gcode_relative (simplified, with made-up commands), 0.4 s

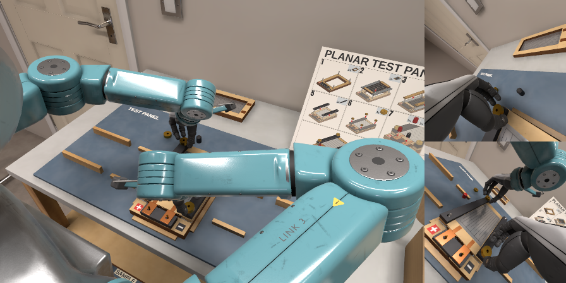R 388 -85 86, -1 -1 -100, 100 10 -1, 32, tips 15 24 124, 24 70 125, 6 70 125. L 575 43 67, 0 1 -100, -46 -89 -1, 32, tips 15 -23 124, 24 -71 126, 6 -70 125. Base. Camera 64 -313 614, 66 35 -67, 47 -88 0

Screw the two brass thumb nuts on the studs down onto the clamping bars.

T1 G91 G1 X0.5 Y-0.4 Z-0.1 A0.1 B0.0 C0.3 S31.9
T2 G91 G1 X-0.2 Y-0.1 Z-0.8 A0.0 B0.0 C0.0 S32.3
